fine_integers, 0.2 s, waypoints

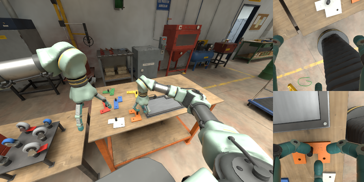R 514 -270 66, -1 0 -100, -74 67 0, 34, tips 0 -25 133, 22 12 133, -22 12 133. L 452 33 261, 0 0 -100, 0 -100 0, 142, tips 0 82 147, 71 -41 147, -71 -41 147. Base. Head -24 35. Camera 107 -38 582, 74 -34 -58, -41 -91 0
51438,-26953,6603,12750,-28617,-9,3387,0,-2509,13282,2162,1231,13269,-2158,1230,13268,45161,3258,26102,-31393,-12,36,14210,0,8202,14656,7110,-4106,14652,-7109,-4105,14653,0,0,0,-4270,6192

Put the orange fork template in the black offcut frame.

54335,-24625,6034,13243,-28503,4,3442,0,-2545,13307,2105,1258,13268,-2101,1258,13266,45149,3263,26148,-31399,-11,39,14210,0,8202,14656,7110,-4106,14652,-7109,-4105,14653,-2,0,0,-4270,6192
